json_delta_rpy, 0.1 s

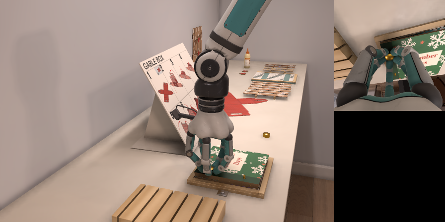R 639 33 843, 0 0 -100, -96 -28 0, 18, tips 0 -17 146, 17 -5 146, 10 14 146, -9 14 146, -16 -5 146. Camera 519 775 1244, 28 -90 -32, -96 -29 -2

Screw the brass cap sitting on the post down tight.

{"arm": {"rotation": {"roll": 0.0, "pitch": 0.0, "yaw": 10.3}, "grip": 0.12}}
